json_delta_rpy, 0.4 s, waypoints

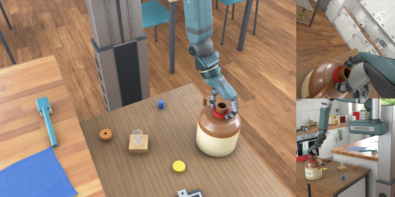R 592 137 961, 2 -7 -100, 95 32 0, 48, tips 15 14 125, 24 78 126, 6 77 125. Camera 1121 -338 1681, -67 26 -69, 41 91 -5

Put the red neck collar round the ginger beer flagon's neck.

{"arm": {"position": {"x": 0.0, "y": -0.3, "z": 13.7}, "grip": 0.63, "thumb": {"thumb_x": 0.7, "thumb_y": -8.6, "thumb_z": 0.1}, "index": {"index_x": 0.1, "index_y": 8.5, "index_z": 0.1}, "middle": {"middle_x": 0.0, "middle_y": 9.0, "middle_z": 0.2}}}
